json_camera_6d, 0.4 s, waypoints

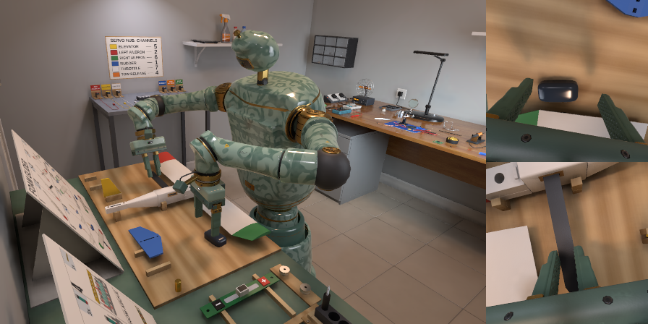R -310 39 1151, 19 98 7, -81 20 -56, 21. L -98 161 885, -6 92 39, -53 -36 77, 89. Base. Camera 569, 4 -92 -39
{"right": {"position": [-0.310, 0.039, 1.151], "rotation": [0.559, -0.053, -0.827, -0.806, 0.198, -0.558], "gripper": 0.021}, "left": {"position": [-0.098, 0.161, 0.885], "rotation": [-0.848, 0.159, -0.505, -0.527, -0.358, 0.771], "gripper": 0.089}, "base": [0.000, 0.000, 0.000]}

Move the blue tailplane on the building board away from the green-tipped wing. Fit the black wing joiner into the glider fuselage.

{"right": {"position": [-0.310, 0.039, 1.151], "rotation": [0.559, -0.053, -0.827, -0.806, 0.198, -0.558], "gripper": 0.000}, "left": {"position": [-0.076, 0.172, 0.895], "rotation": [-0.709, 0.257, -0.657, -0.705, -0.311, 0.638], "gripper": 0.089}, "base": [0.000, 0.000, 0.000]}
